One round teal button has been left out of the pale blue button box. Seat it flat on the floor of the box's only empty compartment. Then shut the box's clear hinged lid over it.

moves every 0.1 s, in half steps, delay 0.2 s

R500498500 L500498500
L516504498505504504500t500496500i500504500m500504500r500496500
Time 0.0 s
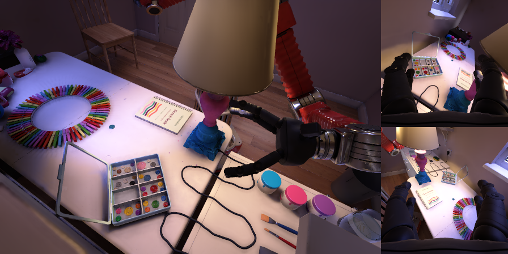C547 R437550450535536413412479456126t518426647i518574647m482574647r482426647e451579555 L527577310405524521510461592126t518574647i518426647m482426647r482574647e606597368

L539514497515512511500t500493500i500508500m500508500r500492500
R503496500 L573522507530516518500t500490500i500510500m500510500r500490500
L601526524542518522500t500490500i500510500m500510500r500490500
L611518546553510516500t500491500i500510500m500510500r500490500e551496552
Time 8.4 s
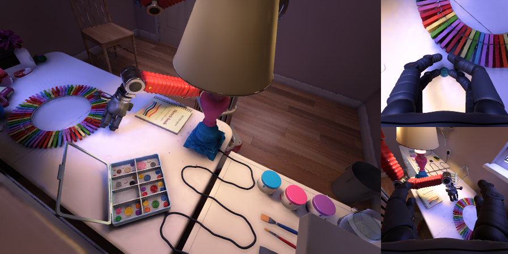C547 R437550451535536413412479456126t518426647i518574647m482574647r482426647e451579555 L425644377447584487477500597006t518511646i518489647m482485646r482516646e526620419

Lt500496500i500505500
Lt500496500i500504500m500498501r500502501
Lt500499499i500503498m500501500r500499500
Lt500496498i500508496m500506499r500494499
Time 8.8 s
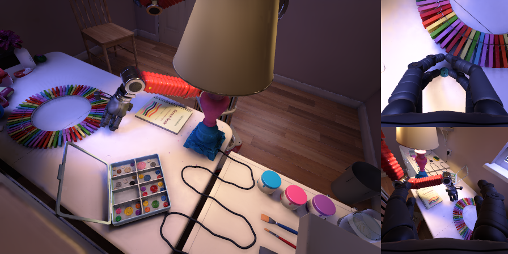C547 R437550451535536413412479456126t518426647i518574647m482574647r482426647e451579555 L424644377447584487477500597000t518507647i518493647m482484646r482516646e526620419

Lt500498498i500505497m500503499r500497499
Lm500503499r500497499
L503498500m500502500r500498500
L503494500t500497499m500502500
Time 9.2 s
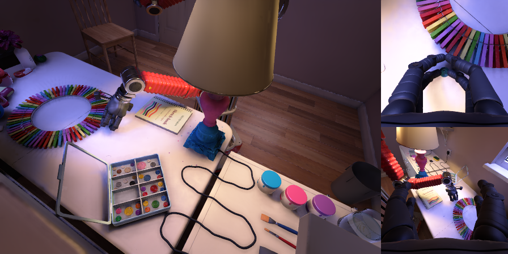C547 R437550451535536413412479456126t518426647i518574647m482574647r482426647e451579555 L425644377447584487477500597000t518507646i518495646m482486645r482514645e526620419

L502484499
L500474500
L500460500500500503500
L501450502499500508500
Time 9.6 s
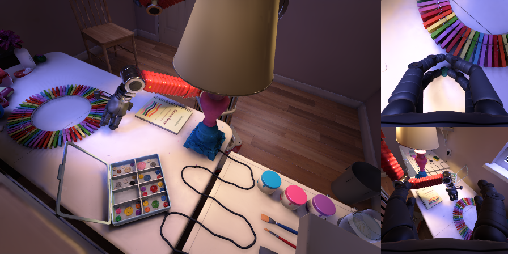C547 R437550450535536413412479456126t518426647i518574647m482574647r482426647e451579555 L425642377447584487477500597000t518507646i518495646m482487645r482514646e525619419

L503444500497500510500
L503446500499500508500
L502458499499500506500
L502482499500500503500t500498499
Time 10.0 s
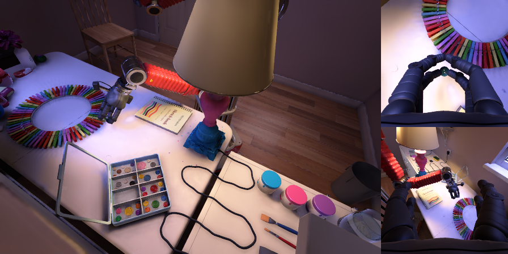C547 R437550450535536413412479456126t518426647i518574647m482574647r482426647e451579555 L425631377442581486477500597000t518507646i518494646m482487645r482514646e524619420

hold
L501498502
hold
hold
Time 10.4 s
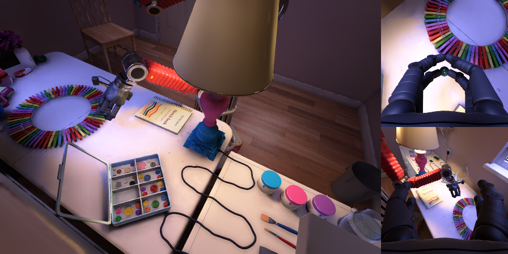C547 R437550450535536413412479456126t518426647i518574647m482574647r482426647e451579555 L425629377441580486477500597000t518507646i518495646m482487645r482514646e524619420

L502498496500498500500
L502496479500492500500
L502492454498482501500
L506490425498468501500
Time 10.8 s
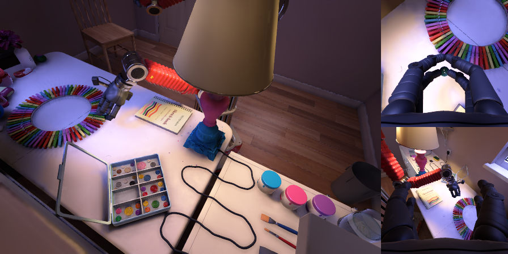C547 R437550450535536413412479456126t518426647i518574647m482574647r482426647e451579555 L425629375442580485475500597000t518507646i518495646m482487645r482514646e523619419

L510488397498456501500e470484489
L520486376498446501500e460478489
L532486365498438501500e456474490
L545488356500430503500e452470488
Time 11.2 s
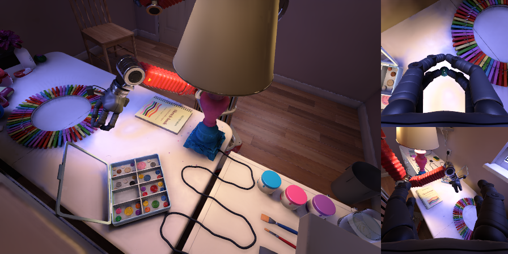C547 R437550450535536413412479456126t518426647i518574647m482574647r482426647e451579555 L427627354448579468448500585000t518507646i518495646m482487645r482514646e517615417

L555490360500428503500e449466487
L565496373498430501500e450464489
L571500389498432501500e450462491
L569504407498436501500i500503499e453460492
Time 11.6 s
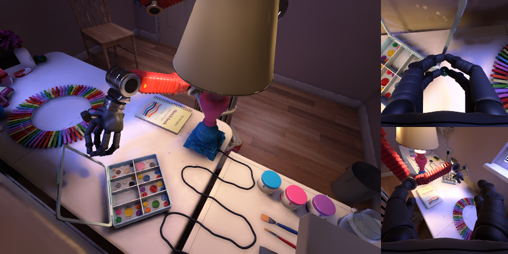C547 R437550450535536413412479456126t518426647i518574647m482574647r482426647e451579555 L439626324470579447413499548000t518508646i518495646m482487645r482514646e507608414

L566508426500442500500e454458491
L560510443500448497500e458458493
L550512457500456497500e464460494
L539510472499464498500e469466495
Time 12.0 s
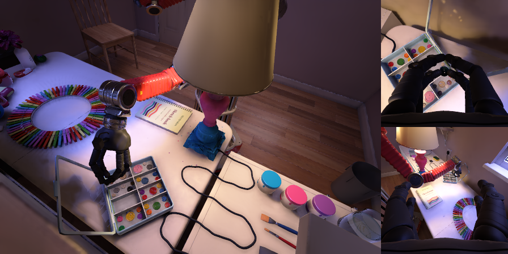C547 R437550450535536413412479456126t518426647i518574647m482574647r482426647e451579555 L453628307494579439400499508000t518508646i518495646m482487645r482514646e497600412

L530508484499472498500e476472497
L520508491500480500500e482478498
L513504494500488500500e488484496
L508500497500494500500
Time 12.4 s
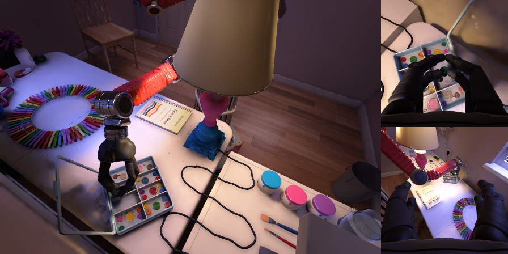C547 R437550450535536413412479456126t518426647i518574647m482574647r482426647e451579555 L460631302508579439401499487000t518508646i518494646m482487645r482514646e492593411

hold
hold
hold
hold
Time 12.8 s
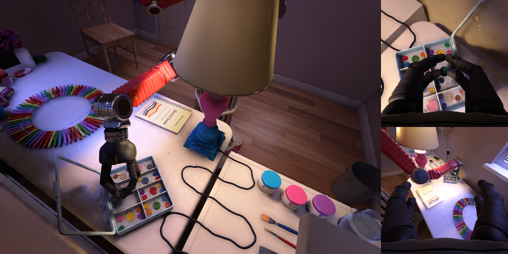C547 R437550450535536413412479456126t518426647i518574647m482574647r482426647e452579555 L460631302509579440401500484000t518508646i518494646m482487645r482514646e491593411

hold
hold
Lt500497499i500504498
hold
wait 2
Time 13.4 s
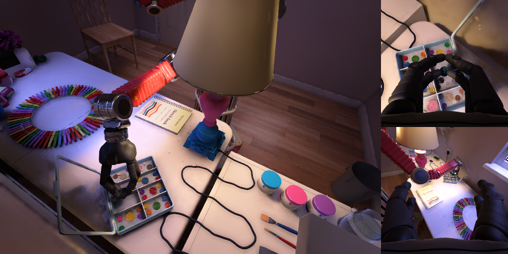C547 R437550450535536413412479456126t518426647i518574647m482574647r482426647e452579555 L460631302509579440401500484000t518507646i518495646m482487645r482514646e491593411

Lt500498499
hold
hold
hold
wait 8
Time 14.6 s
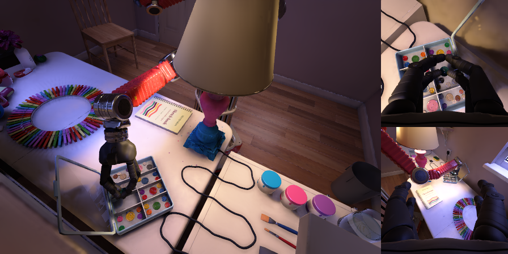C547 R437550450535536413412479456126t518426647i518574647m482574647r482426647e452579555 L460631302509579440401500484000t518508646i518495646m482487645r482514646e491593411

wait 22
Li500503498
hold
Li500503499
hold
hold
hold
hold
hold
hold
hold
hold
hold
hold
hold
hold
hold
hold
hold
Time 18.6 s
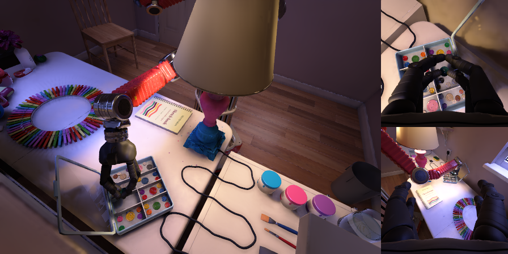C547 R437550450535536413412479456126t518426647i518574647m482574647r482426647e452579555 L460631302509579440401500484000t518507646i518494646m482487645r482514646e491593411

hold
hold
Li500504498
Lt500497499
hold
hold
Lt500498499
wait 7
